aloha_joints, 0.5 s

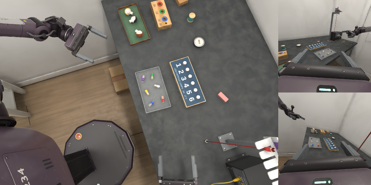R joints -11 24 3 86 -68 24 155, 421 -125 978, 41 91 -7, 86 -36 36, 110. L joints -44 64 -7 78 14 72 -133, 328 409 975, 63 -77 -7, -78 -63 -1, 110. Torso joints 886. Camera 335 23 1741, 9 18 -98, 90 -43 0
[-0.768, 1.121, -0.128, 1.358, 0.246, 1.255, -2.322, 1.00, -0.193, 0.417, 0.049, 1.501, -1.180, 0.414, 2.713, 1.00, 0.886]

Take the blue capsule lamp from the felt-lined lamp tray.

[-0.824, 1.136, -0.085, 1.390, 0.284, 1.245, -2.287, 1.00, -0.205, 0.414, 0.066, 1.538, -1.181, 0.401, 2.739, 1.00, 0.844]
